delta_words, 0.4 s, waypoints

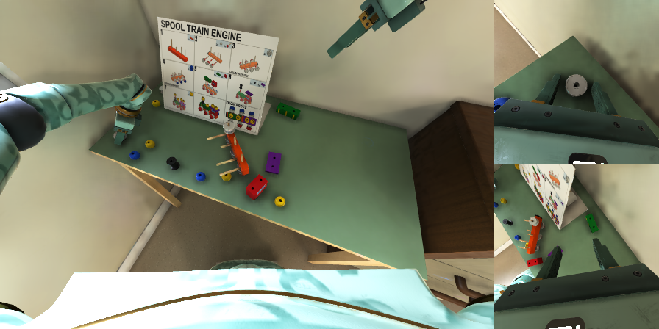R 206 174 404, -36 86 35, 70 1 72, 58. L -474 468 407, -64 75 -18, -29 -1 96, 59. Base. Camera 488, 0 86 51, 100 0 0

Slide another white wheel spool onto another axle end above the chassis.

R right 0 L down 4 tipaway 0 B500500500
